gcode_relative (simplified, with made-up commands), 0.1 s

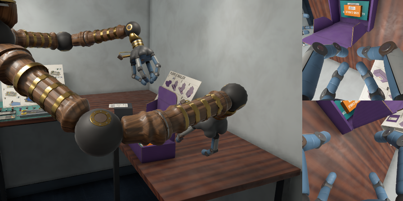R 709 -462 151, 19 70 -68, 98 -15 13, 130, tips 0 -75 179, 74 0 179, 0 75 179, -75 0 179. L 760 -75 293, 0 -52 -85, -54 72 -44, 33, tips 0 27 176, 26 0 175, 0 -26 175, -25 0 175. Base. Camera -3 -1166 538, 56 79 -25, 82 -58 1

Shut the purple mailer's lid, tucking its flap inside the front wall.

T1 G91 G1 X6.5 Y3.1 Z-2.9 A-0.6 B3.5 C-2.3 S129.9
T2 G91 G1 X-2.4 Y-16.1 Z10.1 A3.7 B-1.0 C0.0 S28.8
T2 M100 (thumb) 0.0 1.1 0.9
